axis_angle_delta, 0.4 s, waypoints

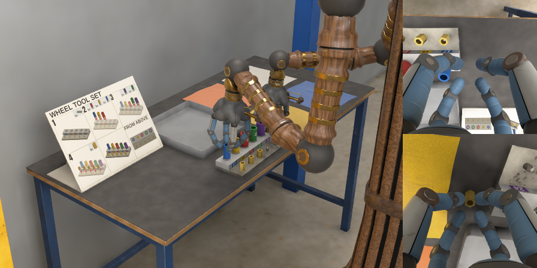R 533 -163 50, 9 1 -100, 56 83 6, 30, tips 0 -25 179, 25 0 179, 0 25 178, -25 0 179. L 470 207 144, 9 2 -100, -72 69 -5, 36, tips 0 28 179, 28 0 179, 0 -28 179, -28 0 179. Base. Camera -614 1698 1166, 55 -69 -47, -78 -63 0

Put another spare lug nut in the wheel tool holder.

right position: 0.0 0.0 -2.3; gripper: 3.0; thumb: 0.0 0.0 0.0; index: 0.0 0.0 0.0; middle: 0.0 0.0 0.0; ring: 0.0 0.0 0.0
left position: 0.0 0.0 0.0; gripper: 3.6; thumb: 0.0 0.0 0.0; index: 0.0 0.0 0.0; middle: 0.0 0.0 0.0; ring: 0.0 0.0 0.0
base: 0.0 0.0 0.0
